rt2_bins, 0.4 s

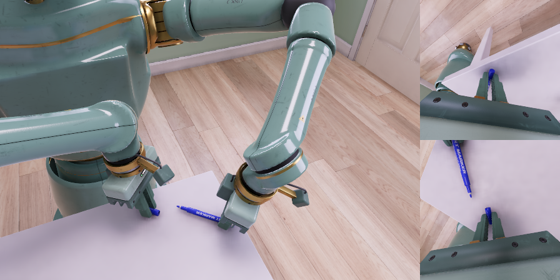R 453 88 15, 12 12 -99, 74 -68 0, 10. L 537 220 15, -21 -23 -95, 74 -67 0, 9. Camera 833 54 553, -66 29 -70, 39 92 1

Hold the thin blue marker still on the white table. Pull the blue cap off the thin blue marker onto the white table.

0 129 128 128 128 128 128 183 128 129 128 128 128 128 183
